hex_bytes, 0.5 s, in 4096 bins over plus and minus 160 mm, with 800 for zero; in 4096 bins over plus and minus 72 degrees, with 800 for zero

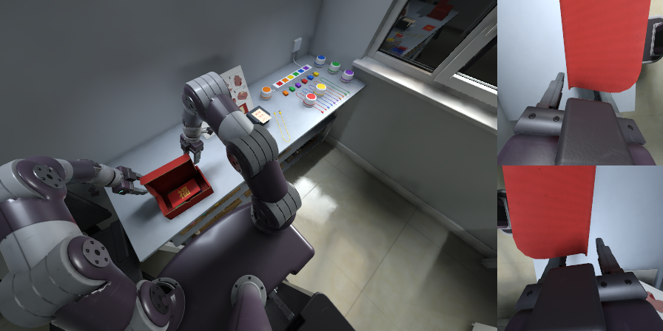R -270 682 443, -26 95 -14, -77 -12 63, 58. L -458 683 298, 22 95 21, 38 12 -92, 58. Base. Camera 879, 0 86 50, 100 0 0

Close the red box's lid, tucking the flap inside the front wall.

80465299380080080063080B9AB98280080080061F800800800
